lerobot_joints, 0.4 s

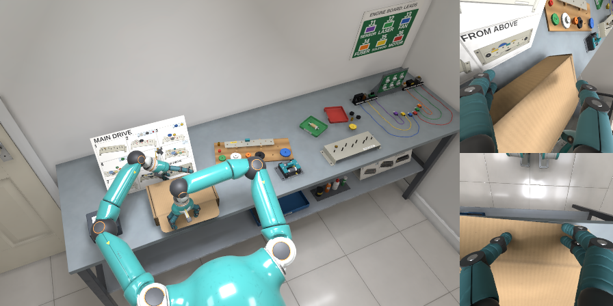R joints 141 42 -77 104 111 -91 -2, 415 34 83, 1 0 -100, -10 99 0, 80, tips 0 -49 145, 12 48 147, -12 48 147. L joints 121 50 -62 68 -62 75 -75, 633 -7 109, 0 -66 -75, -50 -65 58, 126, tips 0 75 145, 12 -73 146, -12 -74 146. Torso joints 296. Base. Camera -315 150 1345, 60 -26 -76, -39 -92 1
{"right_j1.pos": 140.7, "right_j2.pos": 41.8, "right_j3.pos": -76.8, "right_j4.pos": 104.0, "right_j5.pos": 110.8, "right_j6.pos": -91.1, "right_j7.pos": -2.2, "right_grip.pos": 64, "right_thumb_x.pos": 0.0, "right_thumb_y.pos": -49.3, "right_thumb_z.pos": 145.4, "right_index_x.pos": 11.5, "right_index_y.pos": 47.9, "right_index_z.pos": 146.7, "right_middle_x.pos": -11.5, "right_middle_y.pos": 48.0, "right_middle_z.pos": 146.8, "left_j1.pos": 120.6, "left_j2.pos": 49.7, "left_j3.pos": -62.3, "left_j4.pos": 67.6, "left_j5.pos": -61.6, "left_j6.pos": 74.6, "left_j7.pos": -75.1, "left_grip.pos": 100, "left_thumb_x.pos": 0.0, "left_thumb_y.pos": 74.9, "left_thumb_z.pos": 145.3, "left_index_x.pos": 11.5, "left_index_y.pos": -73.5, "left_index_z.pos": 146.4, "left_middle_x.pos": -11.5, "left_middle_y.pos": -74.1, "left_middle_z.pos": 146.3, "t1.pos": 295.9, "forward.pos": 0.0, "left.pos": 0.0, "turn_left.pos": 0.0}

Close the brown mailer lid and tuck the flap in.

{"right_j1.pos": 138.5, "right_j2.pos": 41.6, "right_j3.pos": -80.2, "right_j4.pos": 110.0, "right_j5.pos": 105.0, "right_j6.pos": -85.9, "right_j7.pos": 3.3, "right_grip.pos": 63, "right_thumb_x.pos": 0.0, "right_thumb_y.pos": -48.4, "right_thumb_z.pos": 145.6, "right_index_x.pos": 11.5, "right_index_y.pos": 48.2, "right_index_z.pos": 147.0, "right_middle_x.pos": -11.5, "right_middle_y.pos": 47.2, "right_middle_z.pos": 146.6, "left_j1.pos": 120.1, "left_j2.pos": 50.7, "left_j3.pos": -61.9, "left_j4.pos": 69.9, "left_j5.pos": -61.2, "left_j6.pos": 74.7, "left_j7.pos": -75.3, "left_grip.pos": 100, "left_thumb_x.pos": 0.0, "left_thumb_y.pos": 75.2, "left_thumb_z.pos": 145.2, "left_index_x.pos": 11.5, "left_index_y.pos": -73.8, "left_index_z.pos": 146.3, "left_middle_x.pos": -11.5, "left_middle_y.pos": -74.2, "left_middle_z.pos": 146.2, "t1.pos": 296.3, "forward.pos": 0.1, "left.pos": -0.2, "turn_left.pos": 0.0}
